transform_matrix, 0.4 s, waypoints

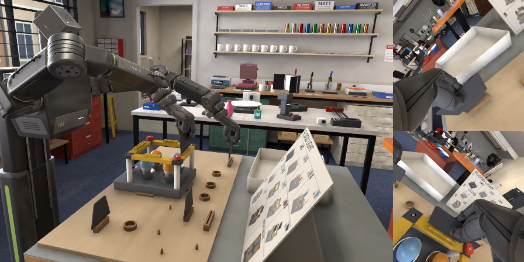R 595 -37 199, 7 -1 -100, 99 -11 7, 3, tips 13 31 104, 20 45 106, 6 47 105, -9 36 47, -18 35 43. L 718 239 106, 0 0 -100, -100 1 0, 0, tips 13 -32 104, 20 -44 105, 5 -43 105, -8 -34 51, -17 -33 46. Base. Camera 860 -964 476, -23 94 -26, 97 25 3
right matrix: 0.110 0.992 0.069 0.595 0.994 -0.110 -0.005 -0.037 0.002 0.069 -0.998 0.199; gripper: 0.003; thumb: 0.013 0.031 0.104; index: 0.020 0.045 0.106; middle: 0.006 0.047 0.105; ring: -0.009 0.036 0.047; little: -0.018 0.035 0.043
left matrix: -0.010 -1.000 0.001 0.718 -1.000 0.010 0.000 0.239 0.000 -0.001 -1.000 0.106; gripper: 0.000; thumb: 0.013 -0.032 0.104; index: 0.020 -0.044 0.105; middle: 0.005 -0.043 0.105; ring: -0.008 -0.034 0.051; little: -0.017 -0.033 0.046
base: 0.000 0.000 0.000

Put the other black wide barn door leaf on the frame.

right matrix: 0.107 0.992 0.069 0.595 0.994 -0.107 -0.005 -0.037 0.002 0.069 -0.998 0.206; gripper: 0.019; thumb: 0.013 0.023 0.105; index: 0.020 0.054 0.105; middle: 0.006 0.055 0.105; ring: -0.009 0.034 0.052; little: -0.018 0.033 0.048
left matrix: -0.010 -1.000 -0.003 0.679 -1.000 0.010 -0.008 0.204 0.008 0.003 -1.000 0.188; thumb: 0.014 -0.044 0.099; index: 0.019 -0.040 0.103; middle: 0.004 -0.036 0.102; ring: -0.008 -0.034 0.049; little: -0.017 -0.033 0.044
